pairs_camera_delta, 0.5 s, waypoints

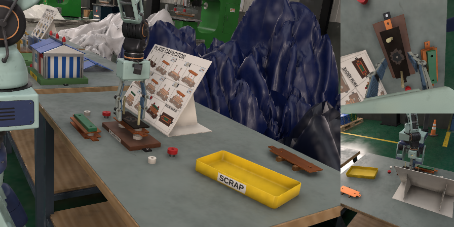R -133 0 1268, -8 95 29, -86 8 -50, 72. Base. Camera 457, 9 -95 -29

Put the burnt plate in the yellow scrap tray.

position x=+0 y=+0 z=+0 rotation rx=+0.0 ry=-0.4 rz=-0.1 grip=-56 | base forward=+0 left=+0 turn_left=+0.0
